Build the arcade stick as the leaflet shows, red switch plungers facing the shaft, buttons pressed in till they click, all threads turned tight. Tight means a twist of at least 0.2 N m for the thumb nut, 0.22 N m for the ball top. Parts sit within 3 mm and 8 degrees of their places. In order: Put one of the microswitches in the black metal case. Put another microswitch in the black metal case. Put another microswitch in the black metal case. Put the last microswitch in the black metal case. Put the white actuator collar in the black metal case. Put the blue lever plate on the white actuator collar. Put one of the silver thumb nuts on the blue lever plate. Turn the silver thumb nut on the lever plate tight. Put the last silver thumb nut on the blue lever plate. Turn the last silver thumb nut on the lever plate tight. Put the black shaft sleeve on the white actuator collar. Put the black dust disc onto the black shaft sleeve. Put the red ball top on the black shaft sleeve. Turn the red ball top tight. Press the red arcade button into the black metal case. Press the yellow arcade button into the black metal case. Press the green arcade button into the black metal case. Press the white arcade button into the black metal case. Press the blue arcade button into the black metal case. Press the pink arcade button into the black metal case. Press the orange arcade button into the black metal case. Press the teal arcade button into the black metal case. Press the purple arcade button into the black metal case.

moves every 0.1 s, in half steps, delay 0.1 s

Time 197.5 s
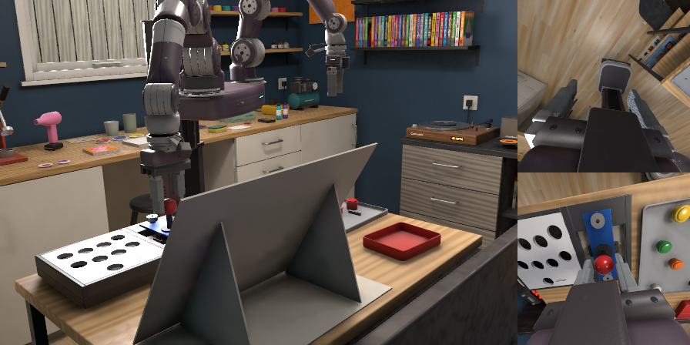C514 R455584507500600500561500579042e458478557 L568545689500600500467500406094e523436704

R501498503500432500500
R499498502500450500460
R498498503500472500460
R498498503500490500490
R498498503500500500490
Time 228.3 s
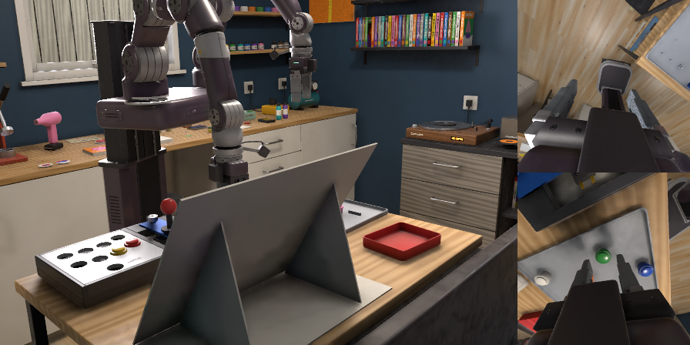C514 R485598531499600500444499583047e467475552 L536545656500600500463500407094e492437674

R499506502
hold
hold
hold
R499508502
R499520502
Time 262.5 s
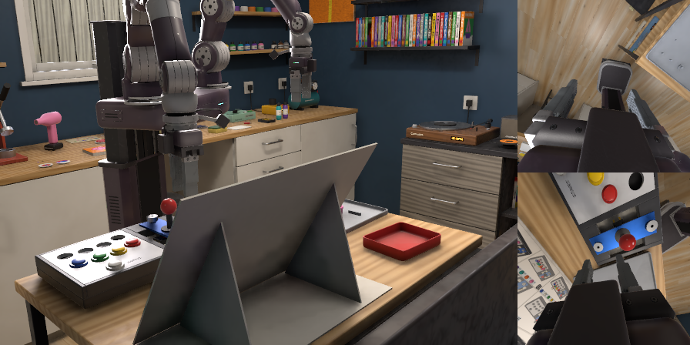C514 R468574501499600499444500583045e450465545 L536545656500600501463500407094e492437673

R615520584
R615520584
R616520583
R616520583
R616520583
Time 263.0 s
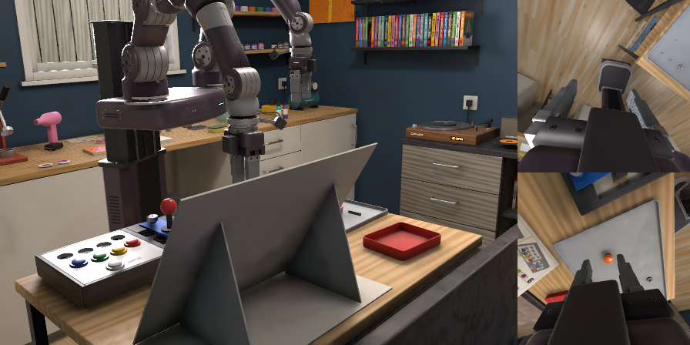C514 R498579522499600499444500583048e468468555 L536545656500600500463500407094e492437674

R616520583
R614520582
R614520582
R614522582
R613524581
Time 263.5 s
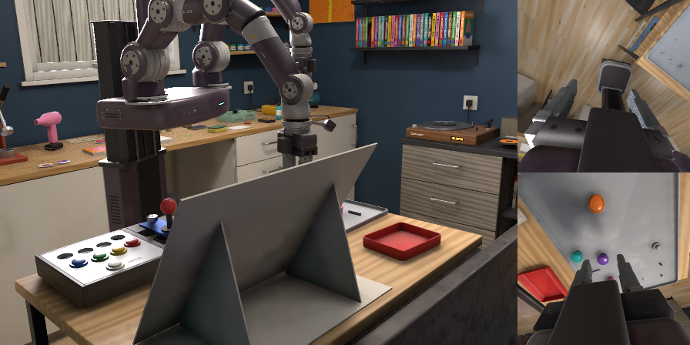C514 R528585543499600499444500583048e486477566 L536545656500600500463500407094e492437674

R597532572
R577542558
R548548537
R522546518
R508534507
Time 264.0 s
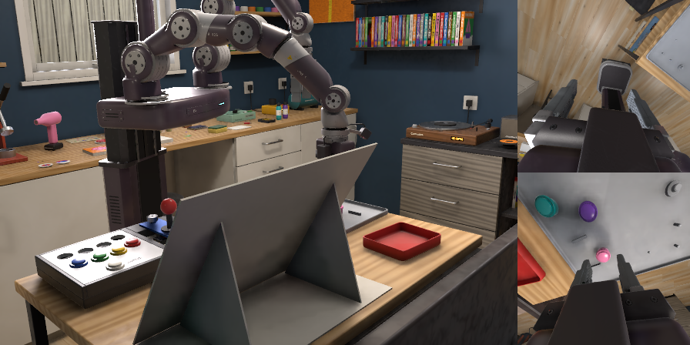C514 R550594559499600499444500583048e498494576 L537545656500600500463500407094e491437674

R501518503
R499506502
hold
hold
hold
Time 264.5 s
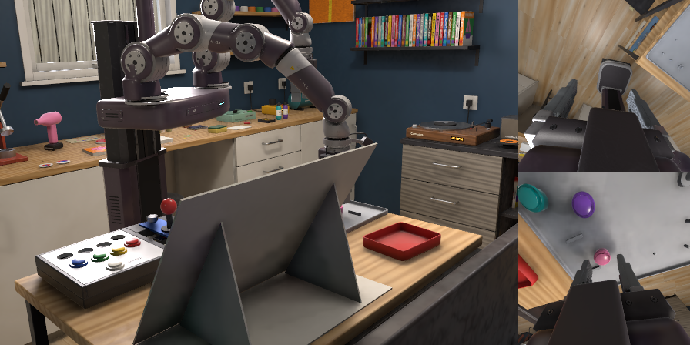C514 R552599560500600499444500583048e499498576 L536545656499600500463500407094e492437674

hold
hold
R497498498
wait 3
R498510496
R497520493
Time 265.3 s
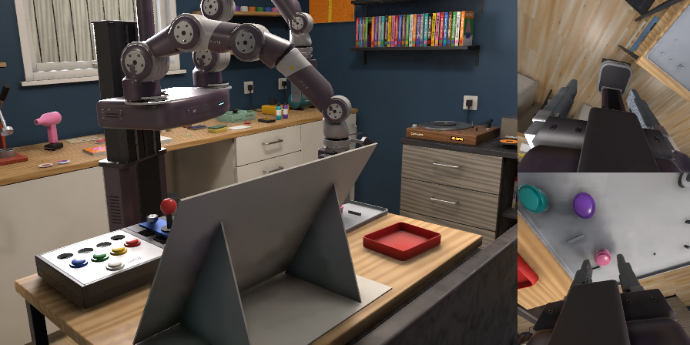C514 R551599559500600500444500583048e499498576 L536545656499600500463500407094e492437674

R496524495
R498520496
R498514499
hold
hold
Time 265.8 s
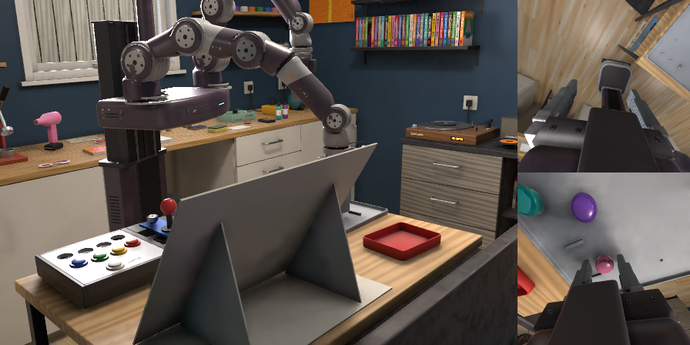C514 R551605558500600500444500583048e500503575 L536545656499600500463500407094e492437674

R497496501501500498460
R497498501500500500460
R498498499500500500461
hold
hold
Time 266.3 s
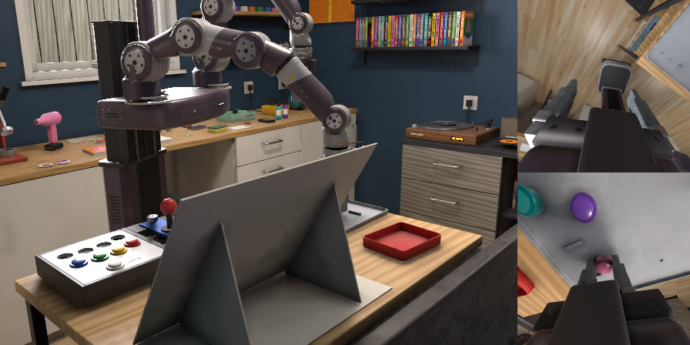C514 R551605558500600500444500583032e500503575 L536545656500600500463500407094e492437674

R499498502
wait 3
R496472500
R490446497
R469422486
R443416475
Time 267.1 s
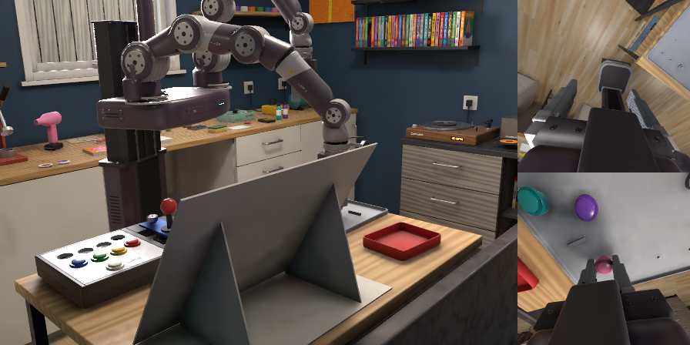C514 R551600558501600500444501583032e499498575 L537545656499600500463500407094e492437674

R415420463
R393434453
R381450446
R376462443
R373470443
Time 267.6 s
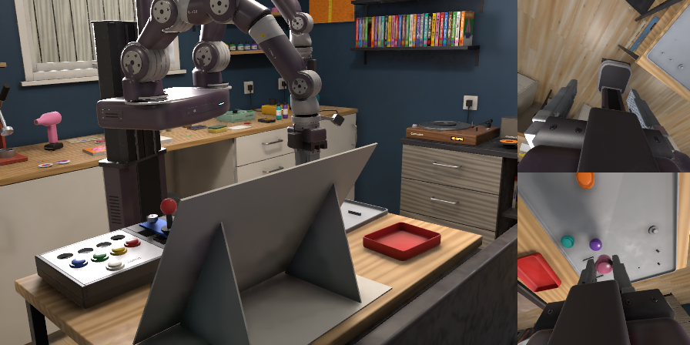C514 R529582548502600500444501583032e485474569 L536545656499600500463500407094e492437674

R373472443e426458472 Le501498498
R373474443
R372474445
R372474445
R373474443
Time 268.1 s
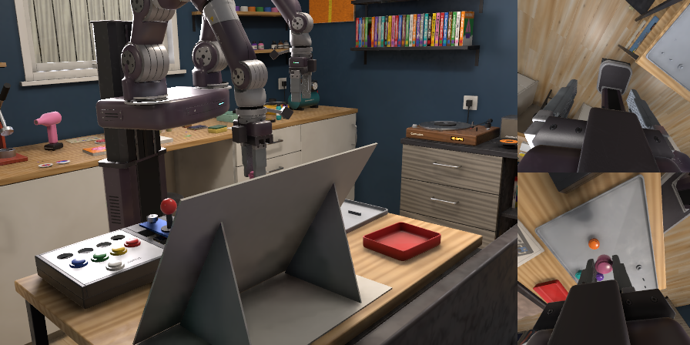C514 R497575533502600500444501583032e465462562 L536545656499600500463500407094e492437674

R373476443
R373478443
R370482444
R370488444
R370500444500500504500
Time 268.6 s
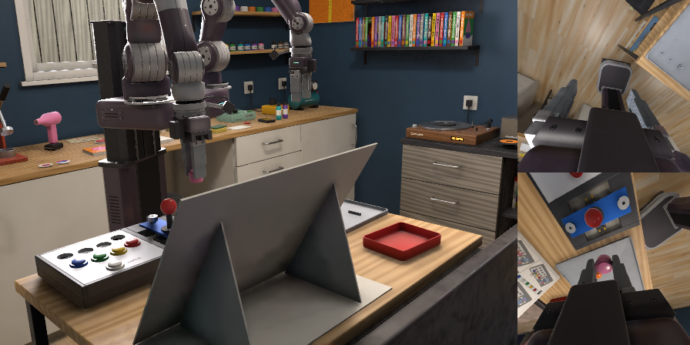C514 R465569517502600501444501583032e446456555 L536545656499600500463500407094e492437673

R373512443
R380532447498500503500
R393552453
R420572466
R448580478
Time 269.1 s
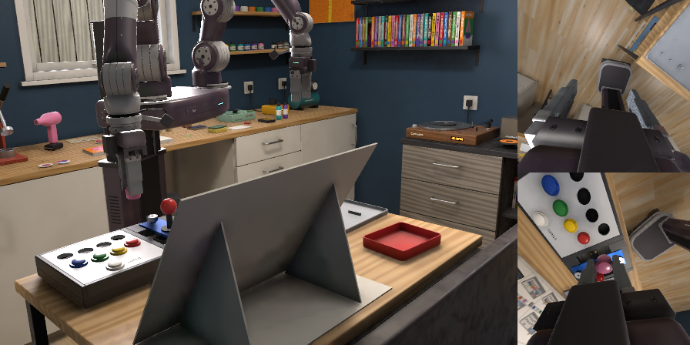C514 R434575503501600501444500583032e431462545 L536545656499600500463500407094e492437673

R470572492
R488556497
R496534502
R498518503
hold
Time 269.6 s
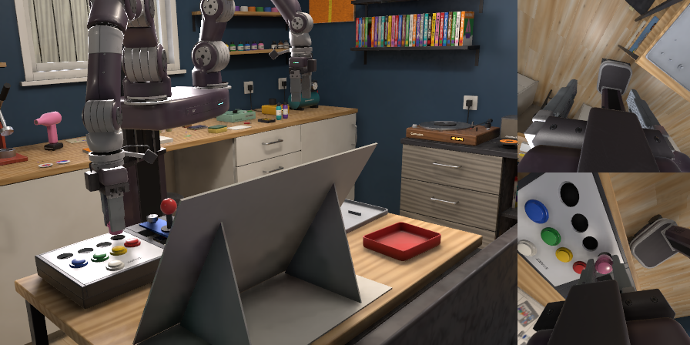C514 R427592500500600501444500583032e427475536 L536545656500600500463500407094e492437674

R499500502
hold
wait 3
R500496504
R501496505
hold
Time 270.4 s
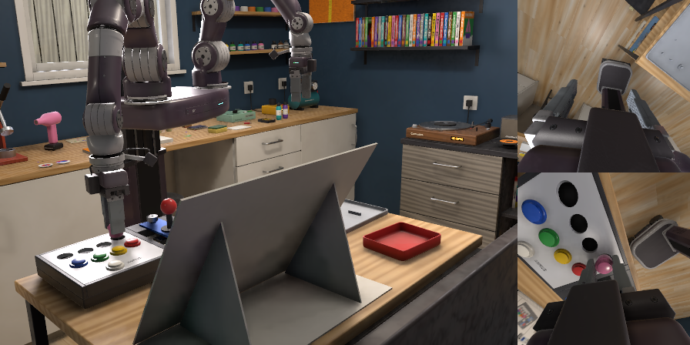C514 R427593500500600500444500583032e427476536 L536545656500600500463500407094e492437673

R501498503
hold
hold
R501510503
R500520504
R499524502
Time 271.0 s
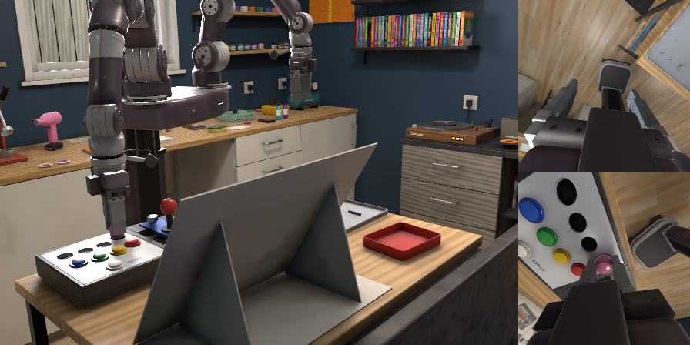C514 R427594500500600501444500583032e427476536 L536545656500600500463500407094e492437673

R499520502
R499510502
hold
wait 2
R499498502
R499494502500500500510
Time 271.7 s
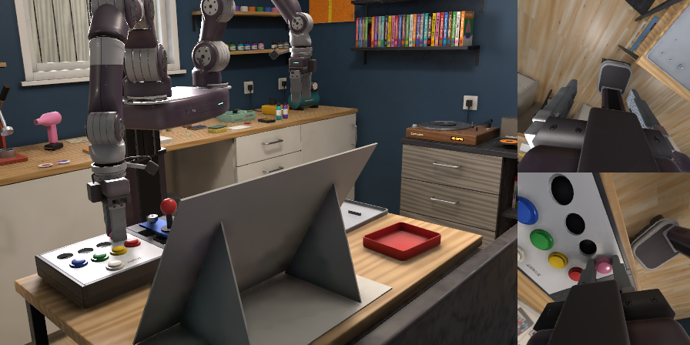C514 R427597500500600501444500583032e427479534 L536545656500600500463500407094e492437673

R499492502500500500507
R500494504
hold
hold
hold
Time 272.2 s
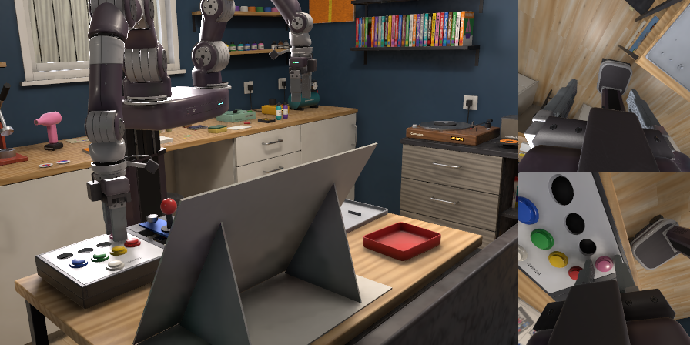C514 R427597500500600501444500583039e427478535 L536545656500600500463500407094e492437673

R499498502499500502461
hold
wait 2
R499500502
R499506502
R499510502
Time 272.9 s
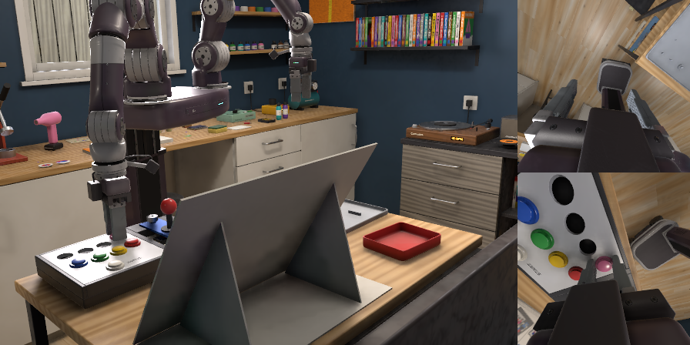C514 R427597500499600500444499583032e427478535 L536545656500600500463500407094e492437673

R499514502
R499516502
hold
R499510502
R499498502501500498500
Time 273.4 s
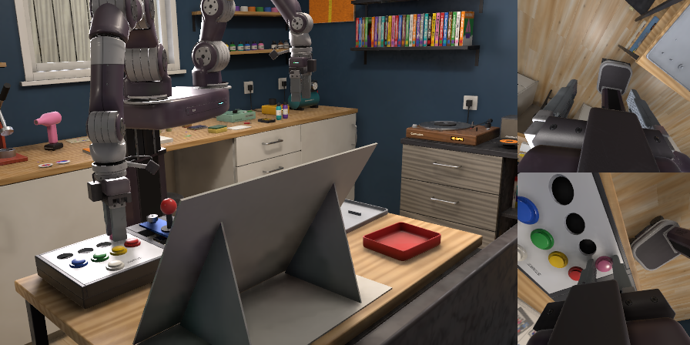C514 R427597500500600500444500583032e427479534 L536545656500600500463500407094e492437673

R499492502
R499490502
hold
hold
R499490502499500502510
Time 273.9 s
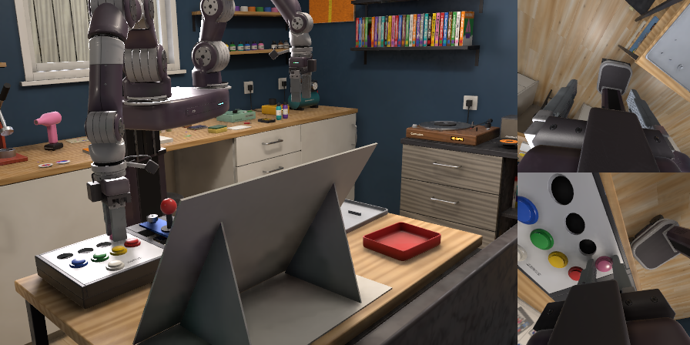C514 R427597500500600501444500583032e427478535 L536545655500600501463500407094e492437673

R499490502500500500507
R500492504500500500500
hold
hold
R499500502
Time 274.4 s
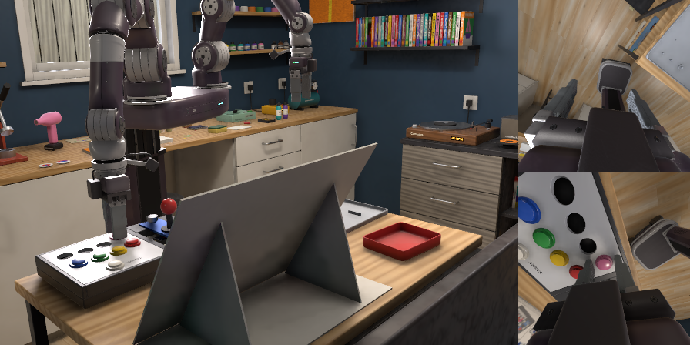C514 R427596500500600500444500583039e427478535 L536545656500600500463500407094e492437673

hold
hold
hold
R502470504
R509440505500500500503
R524416510
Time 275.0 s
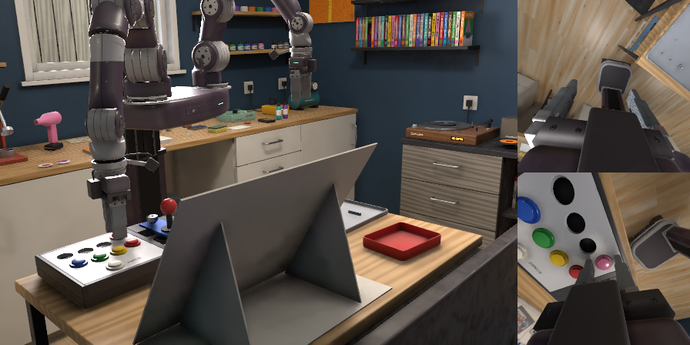C514 R427594500500600500444500583039e427476536 L536545655500600500463500407094e492437673

R544410519
R574422528
R600444536501500498505
R617472542
R626494547
